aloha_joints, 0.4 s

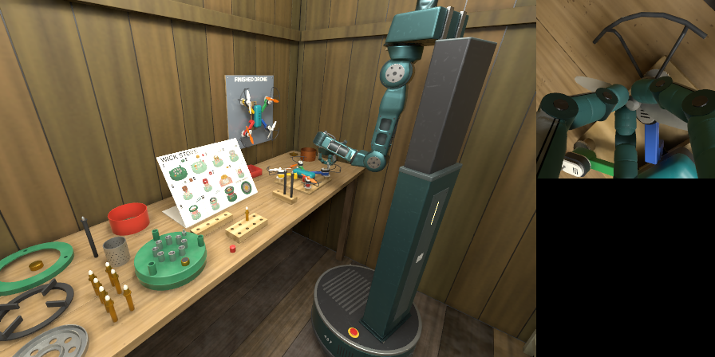R joints -21 -4 112 -70 -92 -108, 411 -60 897, 22 -45 -87, -38 78 -50, 7, tips 0 -6 152, 12 7 152, -13 7 152. Torso joints 722. Base. Camera -466 944 1352, 76 -51 -40, -56 -83 1
[-0.371, -0.067, 1.953, -1.214, -1.604, -1.892, 0.05, 0.000, -0.006, 0.152, 0.012, 0.007, 0.152, -0.013, 0.007, 0.152, 0.722, 0.000, 0.000, 0.000]

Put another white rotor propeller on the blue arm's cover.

[-0.367, -0.064, 1.940, -1.207, -1.600, -1.888, 0.00, 0.000, -0.005, 0.151, 0.006, 0.003, 0.149, -0.005, 0.003, 0.148, 0.722, 0.000, 0.000, 0.000]
